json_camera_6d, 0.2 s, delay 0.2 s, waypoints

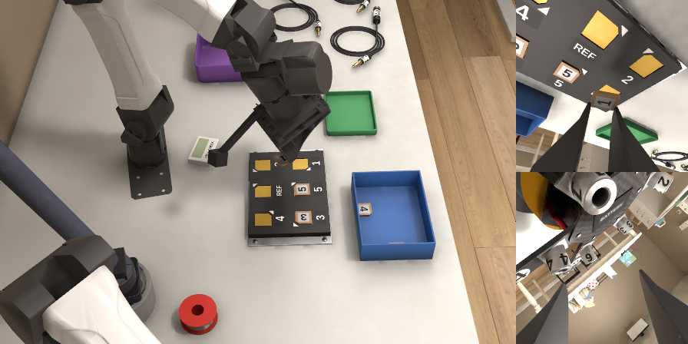R 128 314 735, 78 -9 62, -26 -95 18, 75. L 46 -32 1145, 42 46 78, -45 -64 62, 24. Camera 877, -4 -69 -73
{"right": {"position": [0.128, 0.314, 0.735], "rotation": [-0.567, 0.303, 0.766, -0.258, -0.948, 0.184], "gripper": 0.075}, "left": {"position": [0.046, -0.032, 1.145], "rotation": [-0.788, 0.613, 0.058, -0.454, -0.642, 0.618], "gripper": 0.024}}

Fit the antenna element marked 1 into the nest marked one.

{"right": {"position": [0.128, 0.314, 0.735], "rotation": [-0.567, 0.303, 0.766, -0.258, -0.948, 0.184], "gripper": 0.075}, "left": {"position": [0.056, -0.036, 1.155], "rotation": [-0.474, 0.852, -0.221, -0.848, -0.376, 0.373], "gripper": 0.019}}
